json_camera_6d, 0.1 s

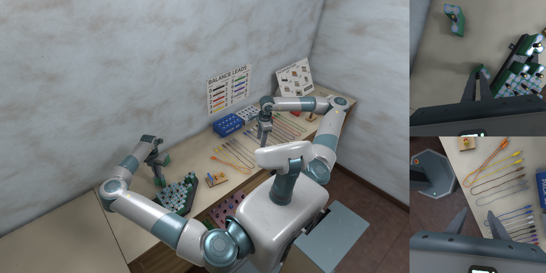R 331 27 1309, 5 75 67, -12 -66 74, 60. L -268 220 1279, 4 74 67, 96 17 -24, 11. Base. Camera 1093, -5 -75 -66
{"right": {"position": [0.331, 0.027, 1.309], "rotation": [-0.992, 0.116, -0.059, -0.121, -0.657, 0.744], "gripper": 0.060}, "left": {"position": [-0.268, 0.220, 1.279], "rotation": [0.291, -0.647, 0.705, 0.956, 0.165, -0.243], "gripper": 0.011}, "base": [0.000, 0.000, 0.000]}

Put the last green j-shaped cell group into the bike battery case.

{"right": {"position": [0.331, 0.027, 1.309], "rotation": [-0.992, 0.116, -0.059, -0.121, -0.658, 0.743], "gripper": 0.060}, "left": {"position": [-0.266, 0.177, 1.239], "rotation": [0.283, -0.644, 0.711, 0.958, 0.154, -0.242], "gripper": 0.000}, "base": [0.000, 0.000, 0.000]}
